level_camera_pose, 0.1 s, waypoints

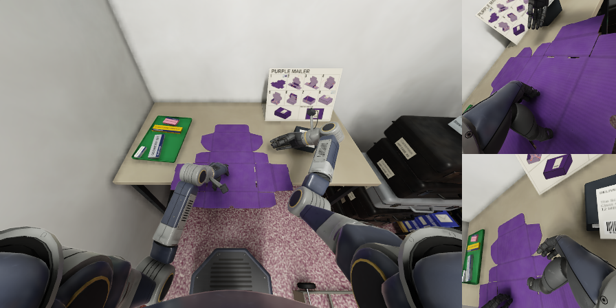R 205 551 496, -92 38 -10, 17 62 77, 57, tips 15 13 124, 21 84 125, 4 85 125, -12 85 121, -26 82 111. L -48 643 341, -1 100 -1, -55 -1 -84, 81, tips 15 -3 125, 21 -97 127, 4 -101 124, -12 -97 121, -28 -98 106. Base. Head 0 52. Camera 1460, 0 79 62, 100 0 0
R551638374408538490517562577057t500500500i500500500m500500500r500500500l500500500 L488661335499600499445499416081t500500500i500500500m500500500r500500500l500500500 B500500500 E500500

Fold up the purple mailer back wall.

R551638375407536491517563576060t500496500m500499500l499504499 L487664334497600498445497416063t500488501i500503501m500510502l500500499 B499500500 E505497
